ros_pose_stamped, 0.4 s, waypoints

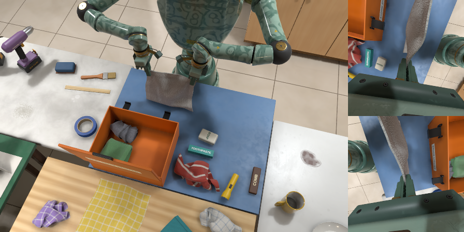R 379 -154 216, 12 17 -98, 99 0 12, 3. L 381 54 218, 13 -15 -98, -99 0 -13, 3. Base. Camera 1169 197 1368, -46 -14 -88, -25 97 -2
right_pose: {position: {x: 0.3787, y: -0.1540, z: 0.2156}, orientation: {x: -0.698, y: -0.708, z: -0.105, w: 0.019}}
right_gripper: {position: 0.0029}
left_pose: {position: {x: 0.3812, y: 0.0544, z: 0.2176}, orientation: {x: 0.699, y: -0.708, z: 0.098, w: 0.006}}
left_gripper: {position: 0.0027}
base: {forward: 0.0000, left: 0.0000, turn_left: 0.000}

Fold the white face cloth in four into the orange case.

right_pose: {position: {x: 0.3593, y: -0.1542, z: 0.1989}, orientation: {x: -0.698, y: -0.707, z: -0.110, w: 0.017}}
right_gripper: {position: 0.0000}
left_pose: {position: {x: 0.3620, y: 0.0548, z: 0.2007}, orientation: {x: 0.699, y: -0.708, z: 0.099, w: 0.003}}
left_gripper: {position: 0.0000}
